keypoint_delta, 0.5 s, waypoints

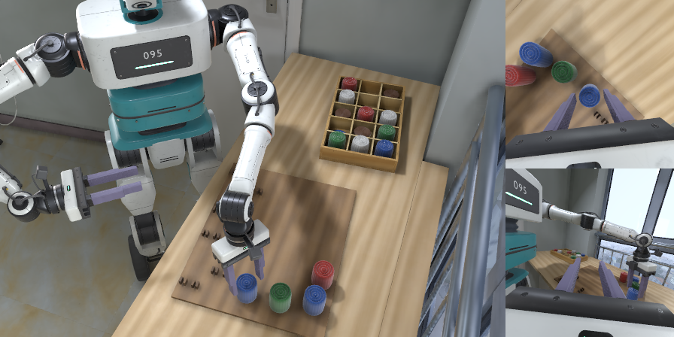R -291 894 800, 94 0 34, 34 0 -94, 44. L -17 1074 621, 8 99 -11, -83 0 -56, 67. Base. Camera 1935, 0 73 68, 100 0 0

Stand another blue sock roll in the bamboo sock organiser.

R500500500501500500501500500 L500506501514499509485500490 B500500500
